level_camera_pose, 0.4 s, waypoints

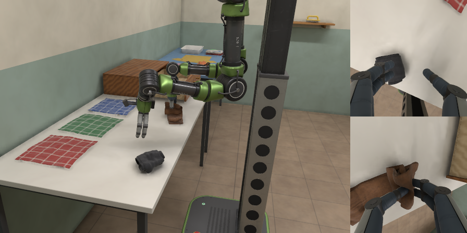R 3 576 1625, 5 86 51, 9 -51 85, 3, tips 0 -8 141, 12 12 145, -12 13 145. L -128 505 1108, -14 99 -2, -15 0 99, 59, tips 0 39 146, 12 -38 147, -12 -38 146. Base. Camera 642, 1 37 93, 100 -3 0
R501644656505586551509449585003t500500500i500500500m500500500 L468626527486599498485500599059t500500500i500500500m500500500 B500500500

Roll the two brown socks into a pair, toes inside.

R501643653504573568505432573000t500520489i500481490m500480490
